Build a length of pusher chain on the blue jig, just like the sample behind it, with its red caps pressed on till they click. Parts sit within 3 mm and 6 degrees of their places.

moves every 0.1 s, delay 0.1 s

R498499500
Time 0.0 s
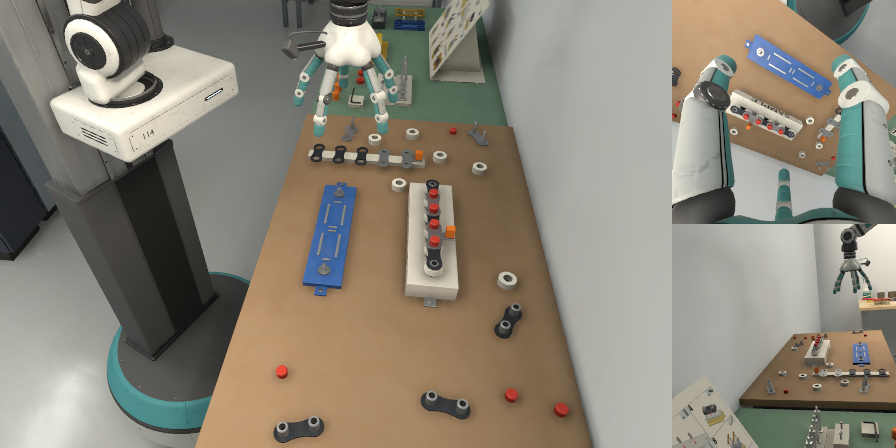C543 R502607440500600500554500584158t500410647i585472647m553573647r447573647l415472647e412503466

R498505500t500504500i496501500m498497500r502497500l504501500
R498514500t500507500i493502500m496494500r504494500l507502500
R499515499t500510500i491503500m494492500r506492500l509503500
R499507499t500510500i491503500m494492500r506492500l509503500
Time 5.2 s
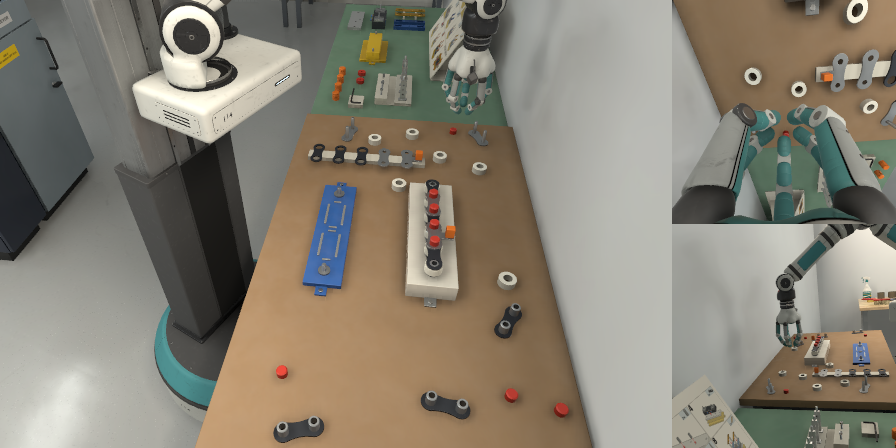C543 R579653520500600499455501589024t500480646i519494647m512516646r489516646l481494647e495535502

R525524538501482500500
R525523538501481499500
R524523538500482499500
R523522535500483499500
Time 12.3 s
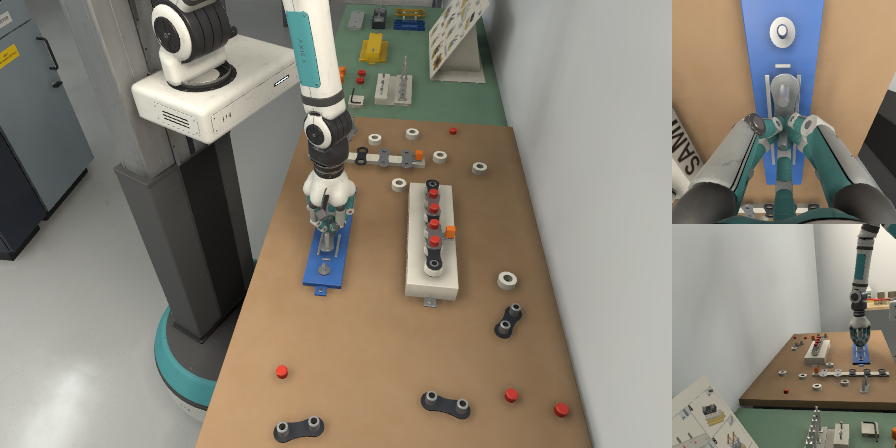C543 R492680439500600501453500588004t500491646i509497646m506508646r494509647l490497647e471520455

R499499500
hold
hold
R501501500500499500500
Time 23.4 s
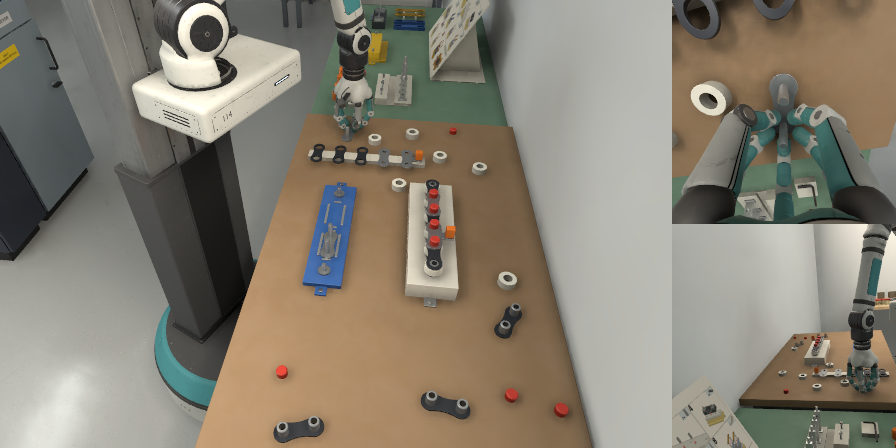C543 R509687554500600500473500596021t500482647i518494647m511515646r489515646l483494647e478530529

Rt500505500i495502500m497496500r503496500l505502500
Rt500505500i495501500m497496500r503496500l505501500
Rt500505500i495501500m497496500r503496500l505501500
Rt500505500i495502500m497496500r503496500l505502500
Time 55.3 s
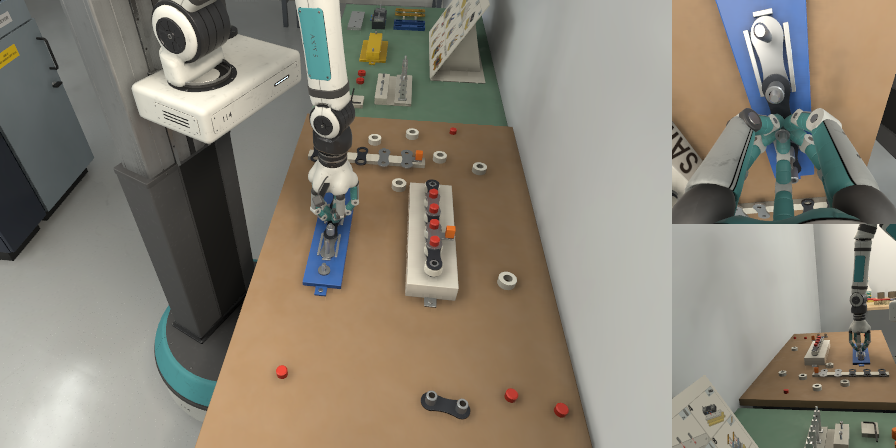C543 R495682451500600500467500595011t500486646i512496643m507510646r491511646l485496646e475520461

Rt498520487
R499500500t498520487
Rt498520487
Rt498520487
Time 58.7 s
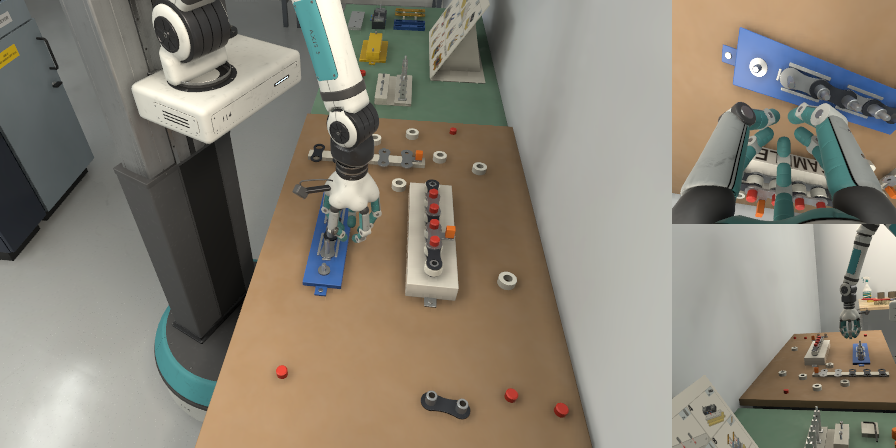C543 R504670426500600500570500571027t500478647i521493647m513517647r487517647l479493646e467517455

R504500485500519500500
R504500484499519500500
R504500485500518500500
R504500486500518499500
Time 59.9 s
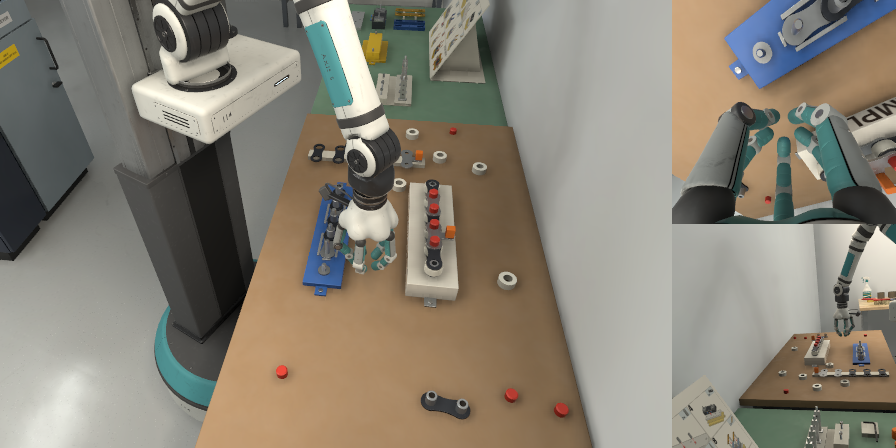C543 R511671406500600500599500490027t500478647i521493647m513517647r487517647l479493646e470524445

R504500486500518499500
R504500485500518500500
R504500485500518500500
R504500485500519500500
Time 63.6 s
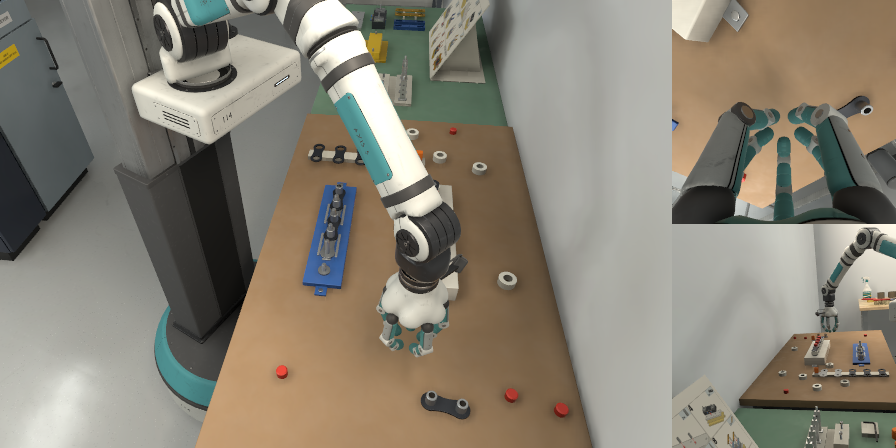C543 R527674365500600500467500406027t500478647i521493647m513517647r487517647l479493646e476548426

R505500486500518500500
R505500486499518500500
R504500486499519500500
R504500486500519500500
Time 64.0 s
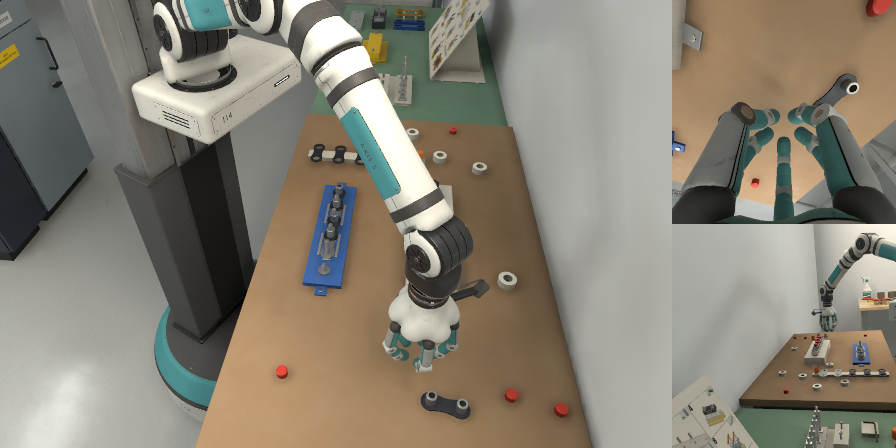C543 R530675358500600500442500419027t500478647i521493647m513517647r487517647l479493646e477554424

R504500486500518499500
R504500486500518499500
R505499485500519500500
R505500486500518500500
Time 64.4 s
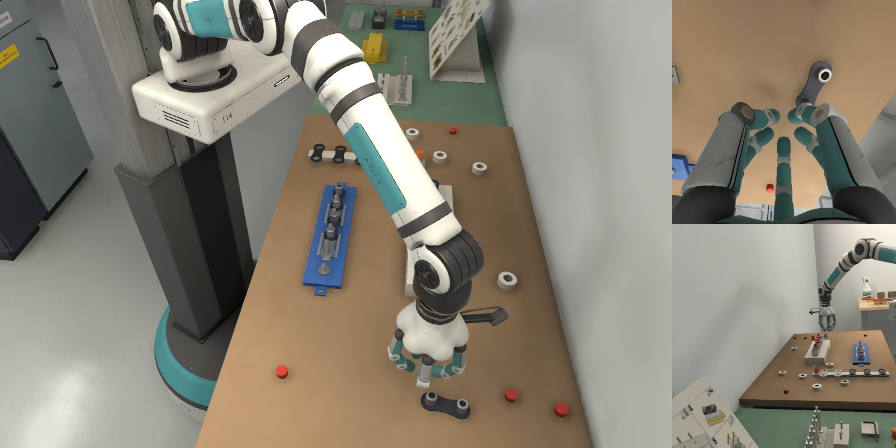C543 R532675351500600501419501441027t500478647i521493647m513517647r487517647l479493646e478562420

R504500487499517500500
R503500489499516500500
R503499492500512500500
R502499494500508500500
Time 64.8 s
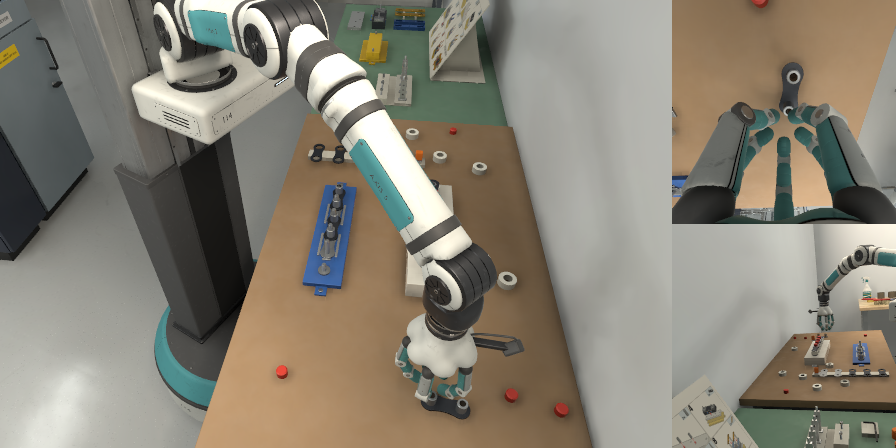C543 R534675346500600500408500461027t500478647i521493647m513517647r487517647l479493646e478568419

hold
hold
R499499501
hold
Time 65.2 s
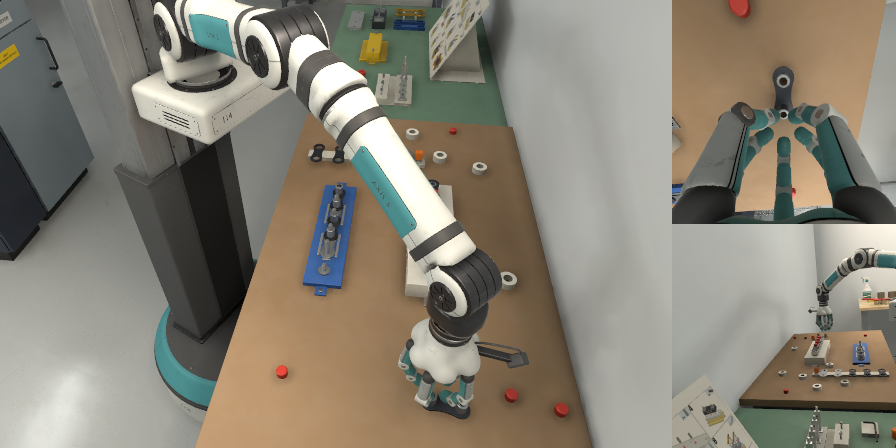C543 R535676344500600500405500468027t500478647i521493647m513517647r487517647l479493646e478570418

R499501501
R500512501
R500523500
R500526500
R500521500
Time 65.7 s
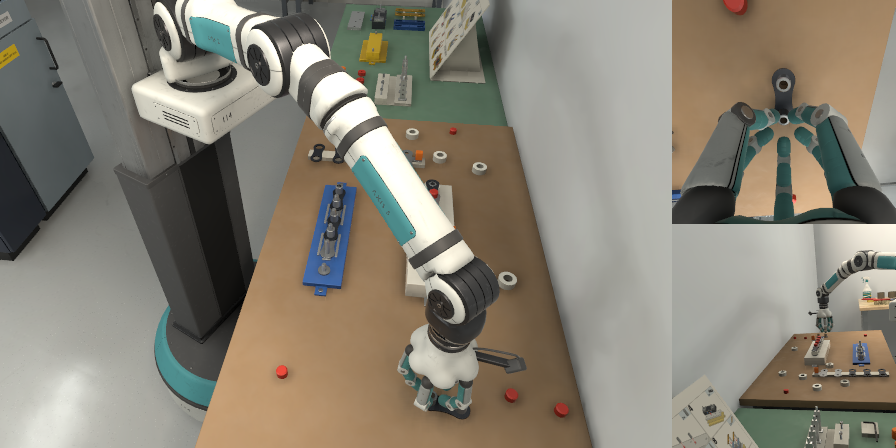C543 R535682344500600500405500468027t500478647i521493647m513517647r487517647l479493646e479577417

R500511501
hold
hold
Rt500501500i499501500m499499500r501498500l501500500
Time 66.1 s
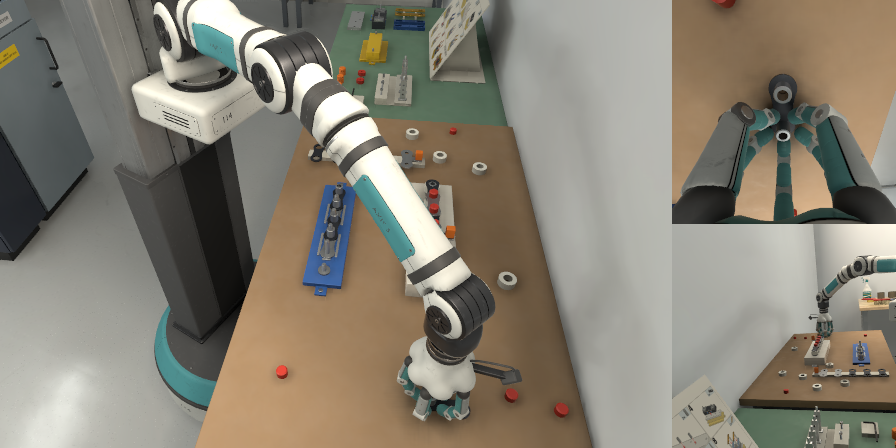C543 R535687344500600500405500468027t500478646i521493647m513517647r487517647l479493646e479580417

Rt500505500i496502500m497496500r503496500l504501500
Ri495502500
Rt500505500i495501500m497496500r504495500l505502500
Rt500505500i495501500m497496500r501499499l505502500
R499499501t500505500i495501500m497496500r500500499l505502500
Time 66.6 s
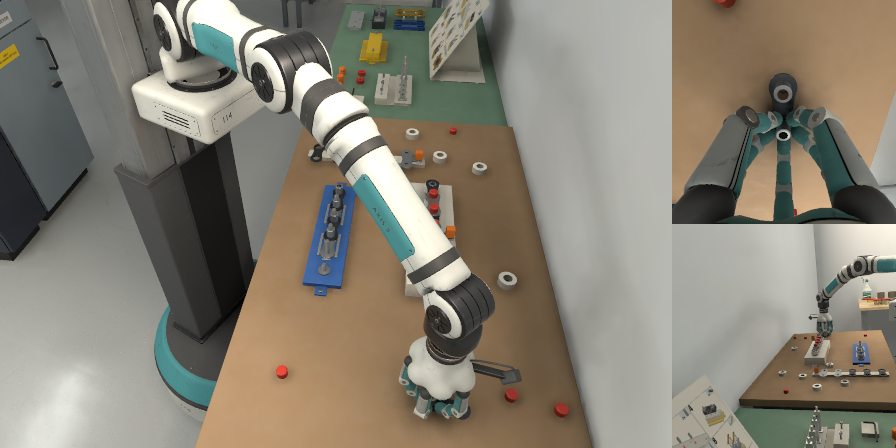C543 R535687344500600500405500468018t500484647i516495647m510513647r490514648l484495647e479580417

Rt500499500i495502500m499500500l501500500
Rt500504498i495502497m496495497r504495498l506502497
Rt500512493i486505490m490486490r510487492l516505490
Rt500519489i478507484m486480484r515480485l525508483
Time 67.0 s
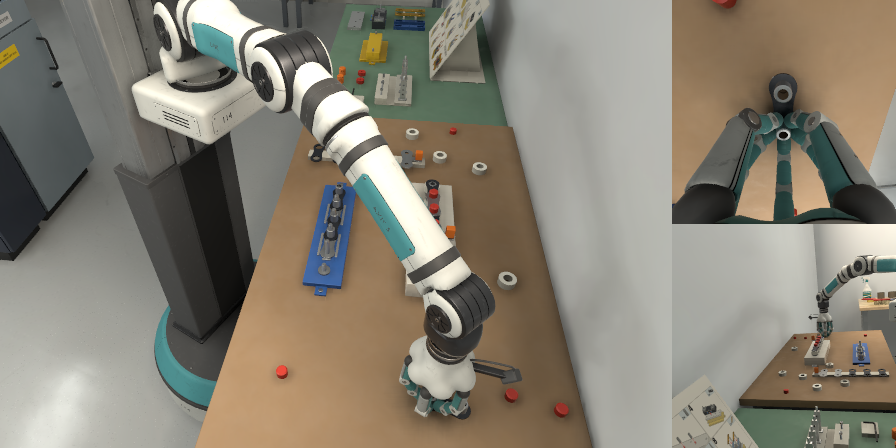C543 R535687344500600500405500468013t500486647i513496647m508511647r491513646l485496647e479579417

Rt500519488i475507482m484479482r515478483l526508481
hold
hold
R497490504500498499500m485480483r513478483
R495483508500495500500
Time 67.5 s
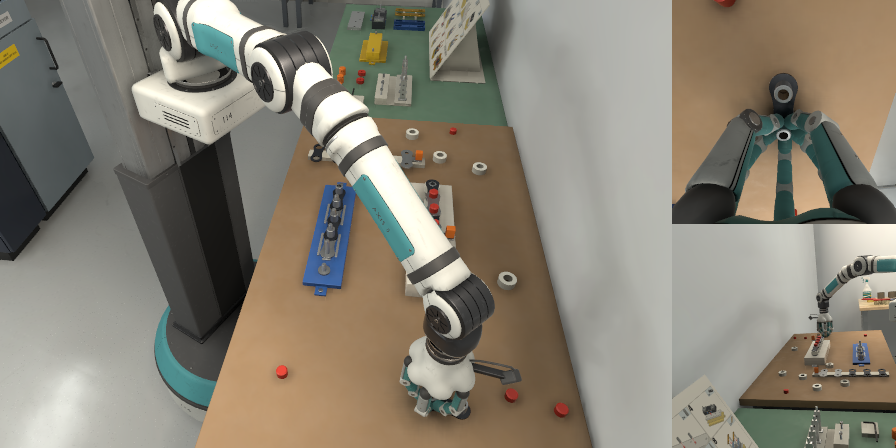C543 R535686345500600500406500466012t500486646i513497646m508511646r492512646l487495646e479577417

R490484515499490500500
R486491522500485500500
R484492525500483500500
R483493527500482500500
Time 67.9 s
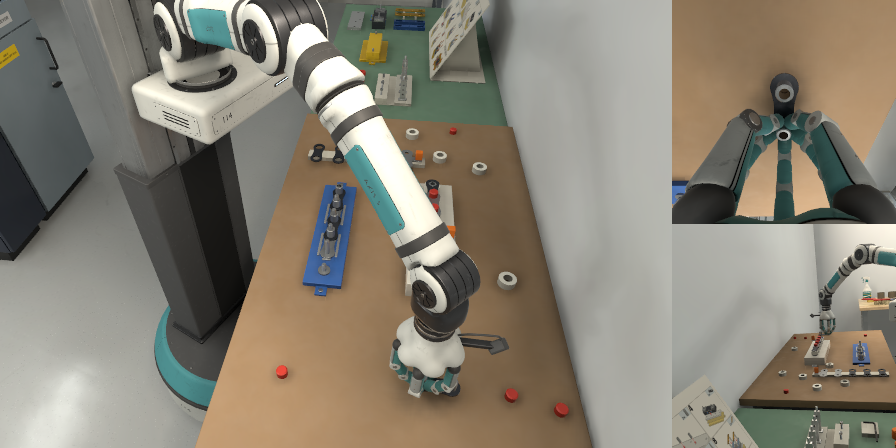C543 R529681353500600500414500448012t500486646i513497646m508511646r492512646l487495646e477562420

R483493528500481500500
R483493527500481500500
R483493527500482500500i475505482r512478483l525509482
R482493527501482500500
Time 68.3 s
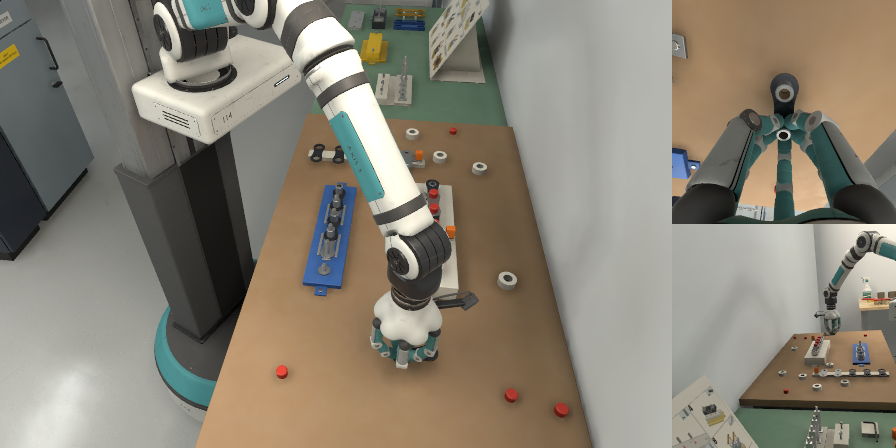C543 R522679364501600499432500426012t500486646i513497646m508511646r492512646l487495646e474548425

R482493527501481501500
R482494527500481501500
R483494527500482500500
R483493527501482500500
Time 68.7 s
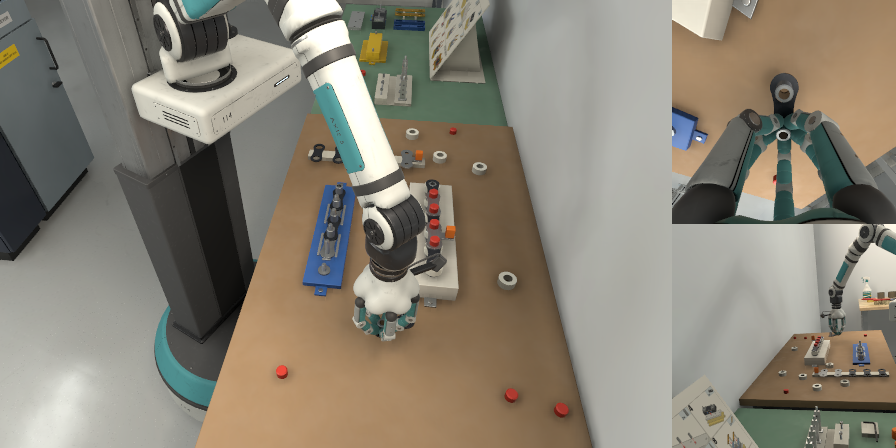C543 R514676376500600499456499410011t500486646i512496646m508511646r492512646l486495646e471538430

R483493527501481500500
R482494527500481500500
R482494527500482500500
R483493527500482500500t500519488i475504483m486480484r512477483l525510482
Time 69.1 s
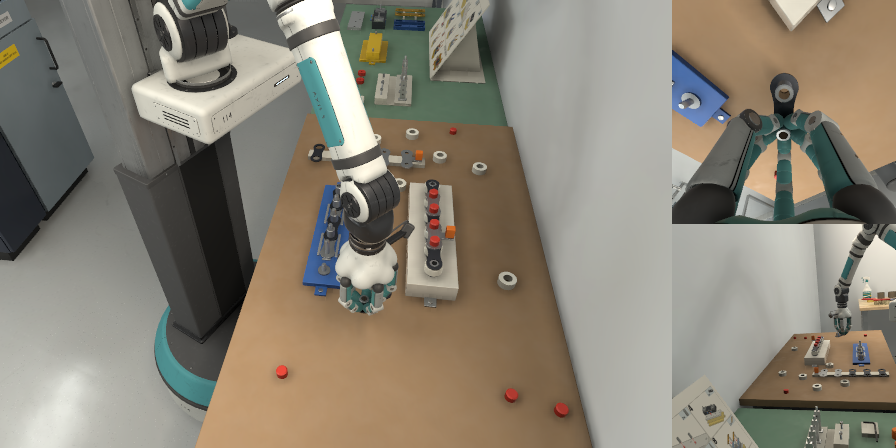C543 R507674388500600499483500401011t500486646i512496646m508511646r492512646l486495646e468530436

R483493527500481500500
R483494527501481500500
R483494527501481501500
R482493527500482501500
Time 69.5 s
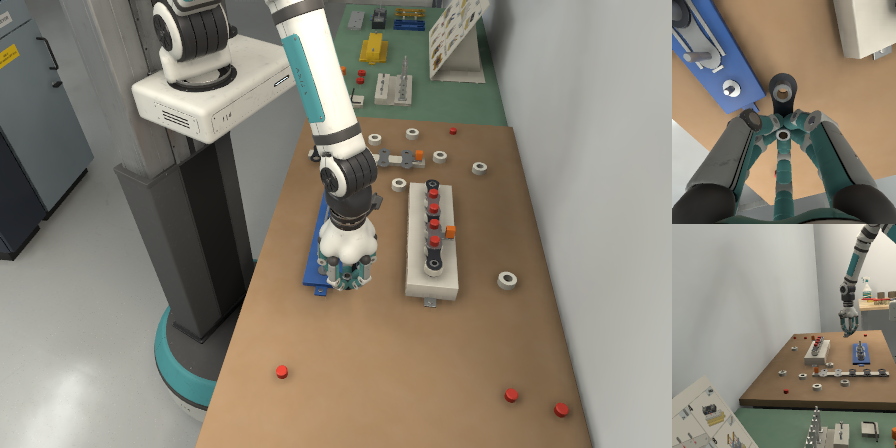C543 R500672398501600500508500400011t500486646i512496646m508510646r492512646l486496646e465525440

R482493527500482500500
R483494526500482500500
R484495524501483500500
R487497520501486500500
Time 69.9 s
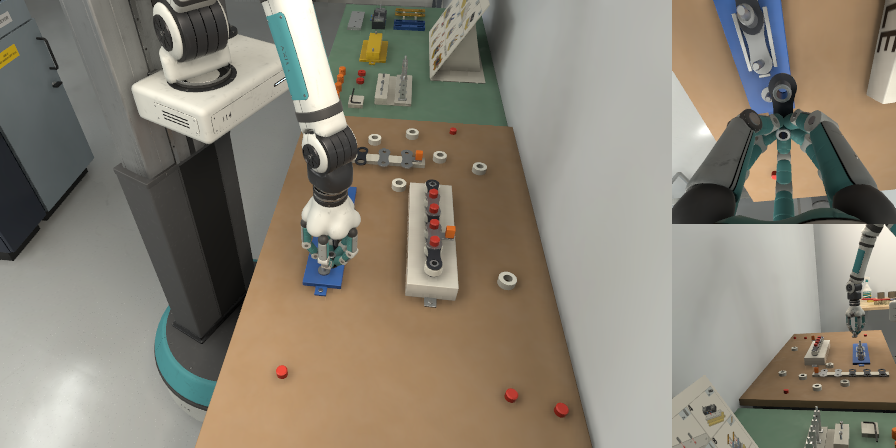C543 R492669410500600500538499407011t500486646i512496646m508510646r492512646l486496646e460517448

R490503514500491500500m486482485r512477482l526508482
R494507508500495500500
R497505504501497500500
hold
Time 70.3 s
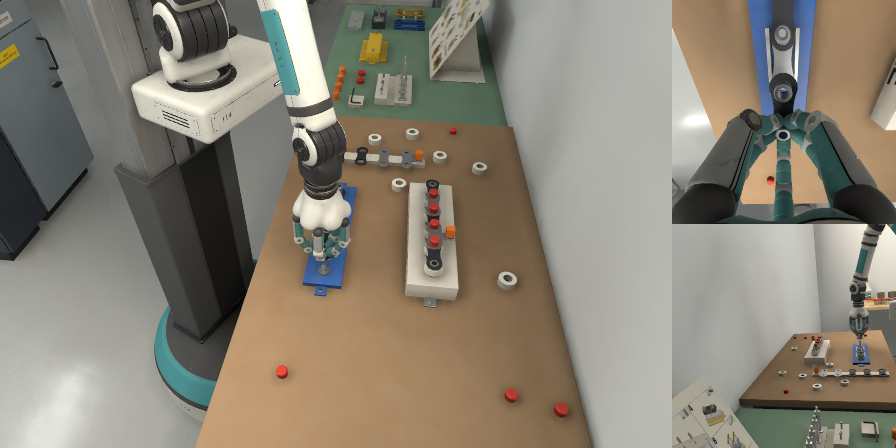C543 R490671414500600500547500412011t500486646i512496646m508510646r491511646l486495646e460517448

hold
hold
R499501500
R499503501500500501500
R500504501
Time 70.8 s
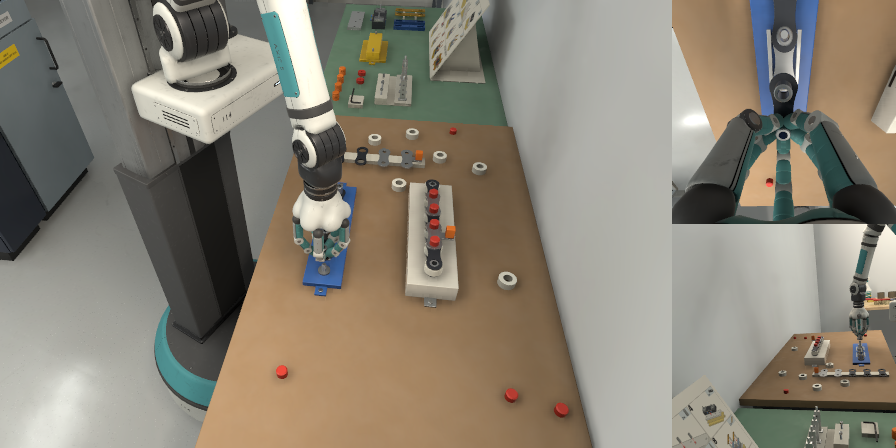C543 R490672414500600500547500412011t500486646i512496646m508510646r491511646l486495646e460517448

R500504500
R499504500
R498504500
R499505500
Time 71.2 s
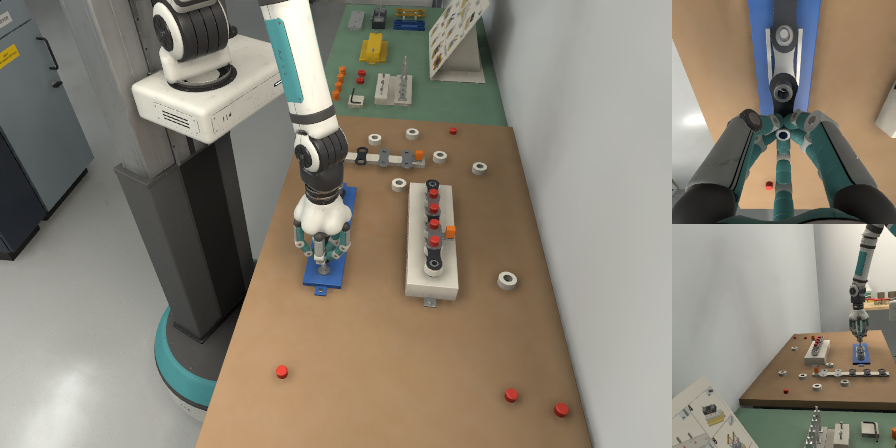C543 R490675415499600500547500412011t500486646i512496646m508510646r491511646l486495646e462519446

R499505500
R499504501
R499504500
R499505500
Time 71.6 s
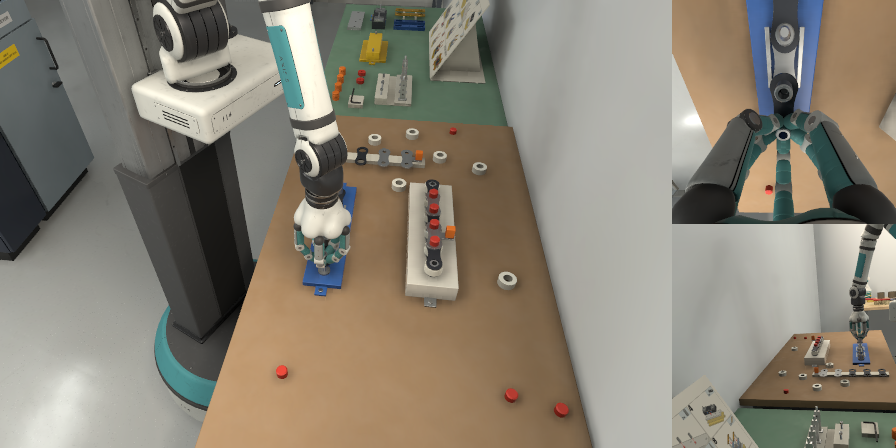C543 R490677415499600500547500412011t500486646i512496646m508510646r491511646l486495646e463521445

R499505500i475503483m487482486r514478482l526509481
R499504501
R499504501
R499505500
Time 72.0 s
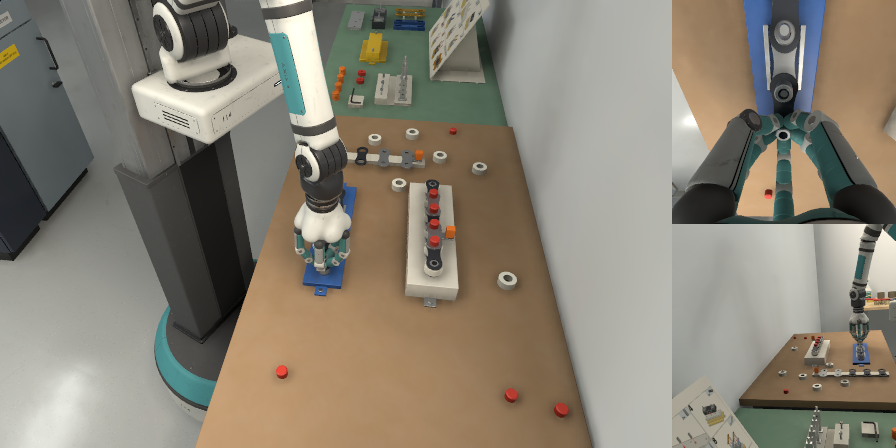C543 R490679415499600500547500412011t500486646i512496646m508510646r492512646l486495646e465522443

R499505500
R499505500
R499505500
R499504500
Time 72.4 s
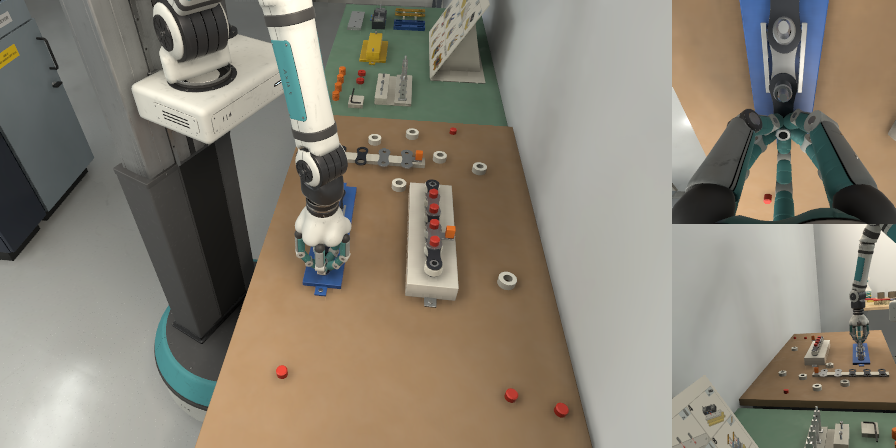C543 R490682414499600500547500412011t500486646i512495646m508510646r492512646l486495646e466524442

R499502501
Rm487483487r513477482
hold
hold
R499499500499500499500t500510494i486502492m493491494r507487492l514505491
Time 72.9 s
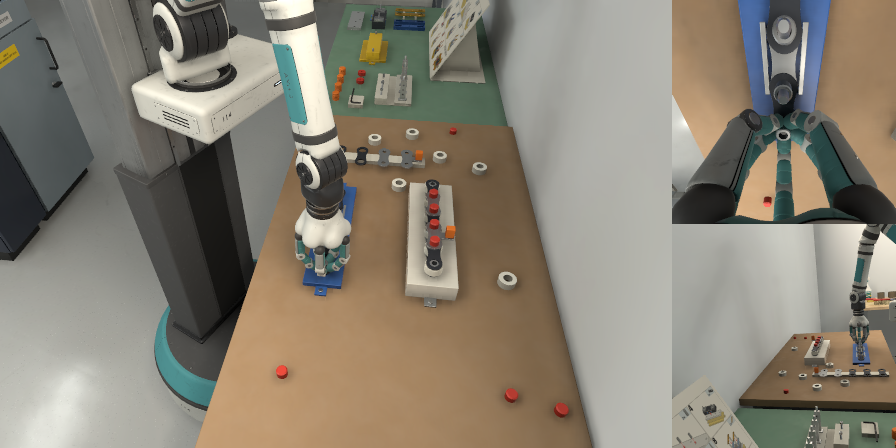C543 R490683415499600500547500412012t500486646i512495646m508511646r492512646l486495646e466525441

Rt500501500i499500500m500499500r500499500l501500500
Rt500499500i501500500m500501500r500501500l499500500
hold
Rt500500499i500500499m500500499r500500499l500500499
Rt500499499i500499499m501501499r499500499l500500499
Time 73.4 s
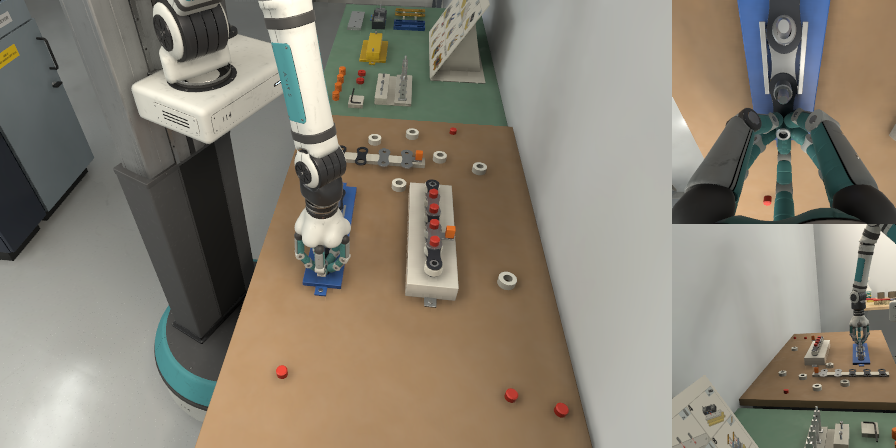C543 R490683415500600499547499412016t500484647i515495646m509512647r491514646l484495647e466525442

Rt500497499i502499499m502502499r498502499l498499499
hold
Rt500499500m501501500
R499497500i502499501m501501501r500500501
R499487500t500500501r500500501l499500501
